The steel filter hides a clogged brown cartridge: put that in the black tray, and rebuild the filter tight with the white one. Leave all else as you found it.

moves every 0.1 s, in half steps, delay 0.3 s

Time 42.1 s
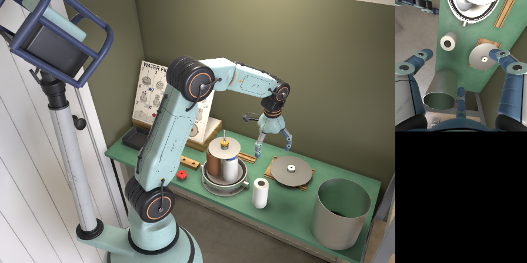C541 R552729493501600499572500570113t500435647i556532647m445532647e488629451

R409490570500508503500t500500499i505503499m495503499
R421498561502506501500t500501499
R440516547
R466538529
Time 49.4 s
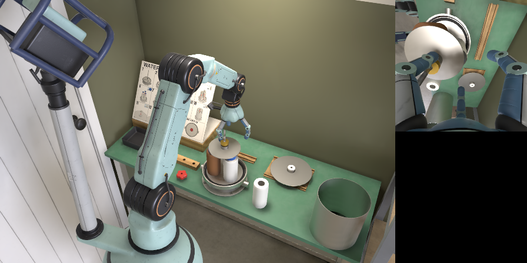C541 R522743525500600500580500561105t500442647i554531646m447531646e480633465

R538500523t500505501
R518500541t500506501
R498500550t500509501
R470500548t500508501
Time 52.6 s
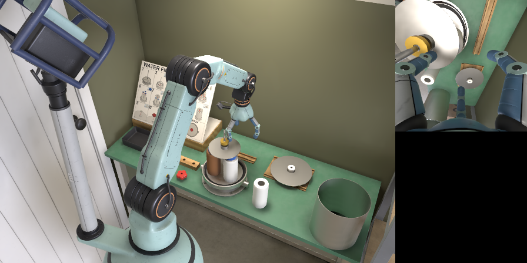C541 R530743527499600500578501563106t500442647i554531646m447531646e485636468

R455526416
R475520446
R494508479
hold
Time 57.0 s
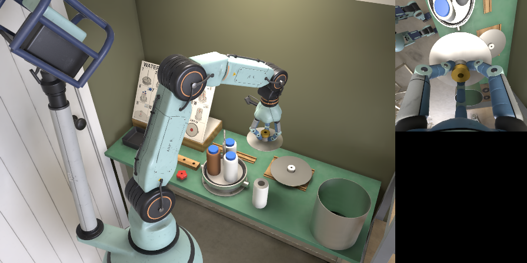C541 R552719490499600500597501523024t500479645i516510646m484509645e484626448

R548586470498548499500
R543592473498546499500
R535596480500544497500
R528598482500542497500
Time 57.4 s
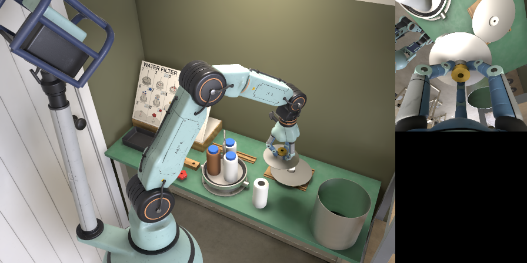C541 R565733483499600500600501491024t500479645i516510646m484509645e497633450

R521600487501538498500
R517602488501534498500
R513604490500528500500t500522488i472482479m529484480
R508602494500522500500
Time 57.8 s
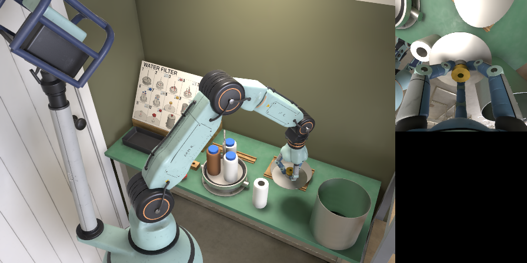C541 R574754477500600500590500457024t500479645i516510646m484509645e509643453

R504596498500514497500
R501586498500508497500
R498564499500504500500
R498542499500502500500
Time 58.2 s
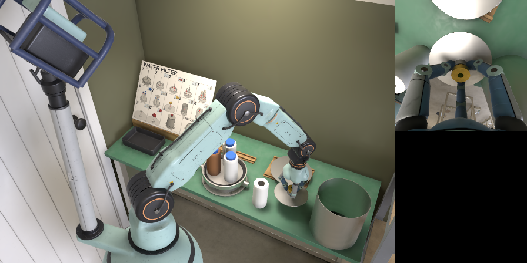C541 R578779475499600500577501436024t500479645i517510646m484509645e520656455

R500520500
R499504502
hold
hold
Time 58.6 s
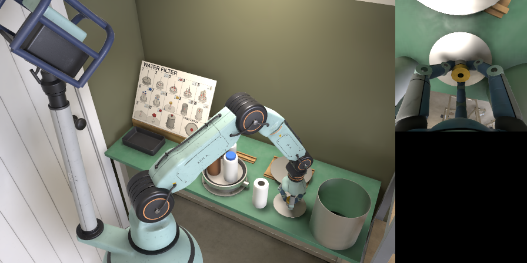C541 R579795474499600499574500433023t500479645i517510646m484509645e526666458

R500500500t500517492i478486486m522487487
R500498500t500506497i492495496m508495496
Rt500499500i501500500m499500500
R500496500t500497500i502501500m498502500
Rt500496500i504502500m496502500
R500494500t500482501i516510500m483510500
R500478500t500478501i521512500m479512500
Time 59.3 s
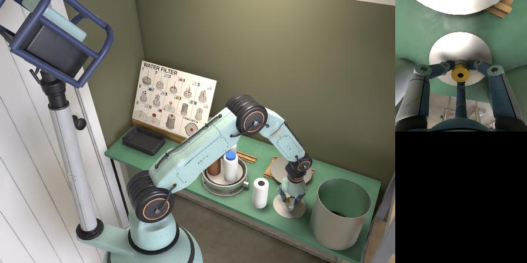C541 R579795474500600500574500433025t500478645i518510646m483510646e526666458

R499454502t500484500i516510500
R495426503500498500500t500494500i508505500m492505500
R489404504t500499500
R478388511501494498500
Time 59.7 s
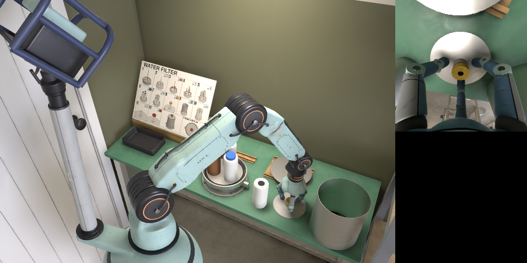C541 R579793474500600500574500433058t500461647i531518647m469518647e525664458

R466384516500490497500
R455382523498484499500
R446388528498482499500
R439392533500480497500
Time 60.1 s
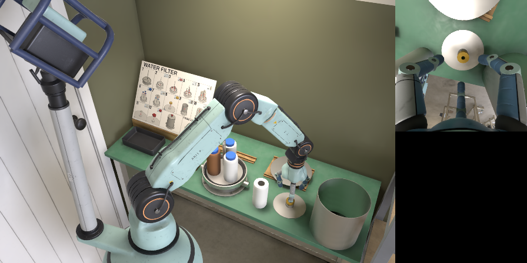C541 R577776475501600500575499434074t500455646i539523647m461523646e516651455

R431398536498478496500
R424406538498476496500
R419410542498474496500
R411416545497472497500
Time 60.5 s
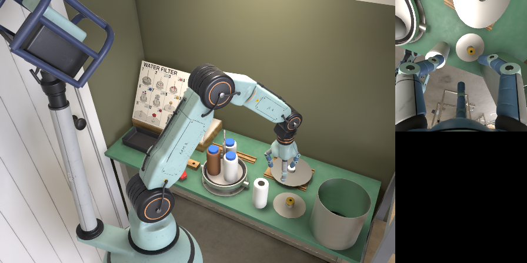C541 R567751480504600500582497443074t500455646i539523647m461523646e499635452

R406426547497472497500
R401438550498474496500
R397448552498474496500
R390466554497474497500
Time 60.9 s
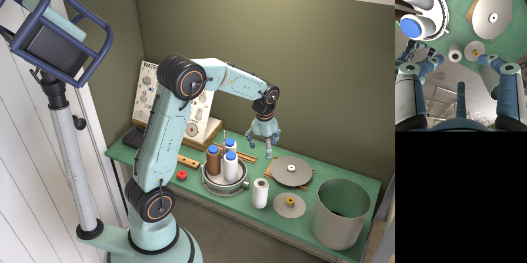C541 R550731489508600500591492459074t500455646i539523647m461523646e480625448

R386488556497476497500
R394526553497478497500
R406560547497480497500
R428592537498484499500
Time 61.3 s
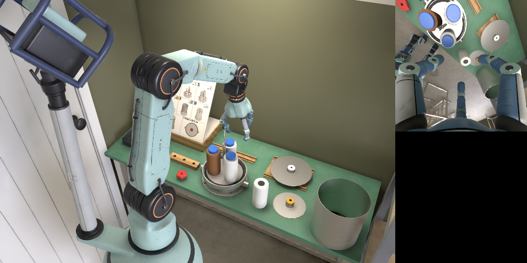C541 R525718501513599500597487481074t500455646i539523647m461523646e466620442

R451610524500488500500
R471610513500492500500
R485596506
R493578502
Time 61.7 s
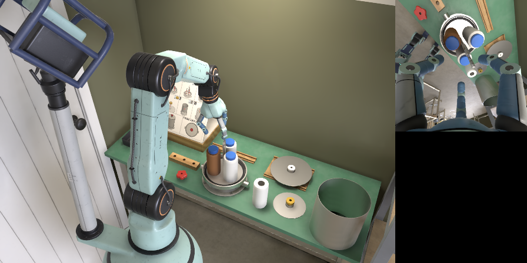C541 R506729511516599499599484495074t500455646i539523647m461523646e464621446

R498564499
R501550498
R500540500500498500500
R500524500
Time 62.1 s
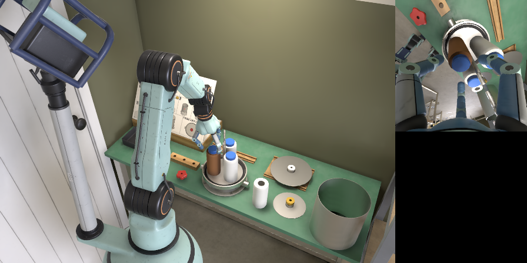C541 R502749513516599499599484499074t500455646i539523647m461523646e468626458

hold
hold
hold
Rt500512500i490494500m510494500
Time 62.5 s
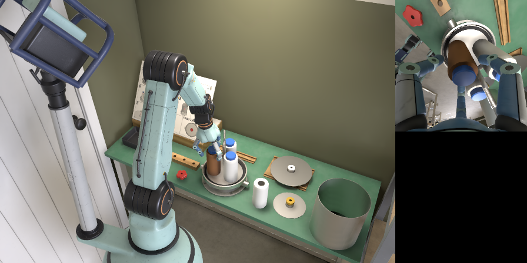C541 R502758513516599499599484500074t500455646i539523647m461523646e470629464

hold
Rt500512500i489494500m510494500
Rt500512500i496498500m504498500
Rt500505499i492496498m507496498
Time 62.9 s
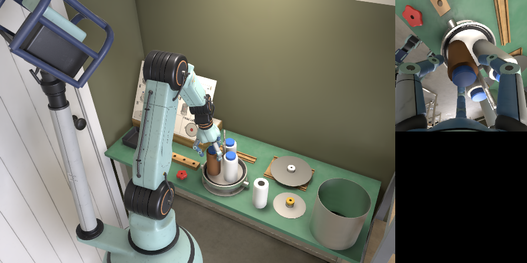C541 R502758513516599500599484500070t500458647i537522647m463522647e470629464

Rt500509496i484490494m515491494
Rt500514494i478486491m522487491
Rm521489492
R500490500i479489492m520490493
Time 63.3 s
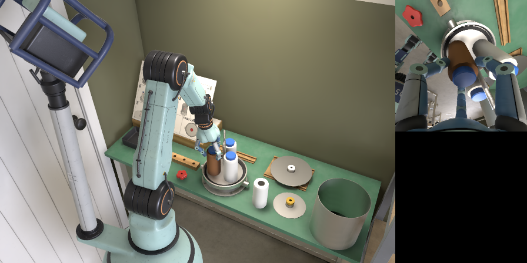C541 R502758513516599500599484500056t500467648i532520648m468519647e470629464

R500472500
R500448500
R500428500
R500416500
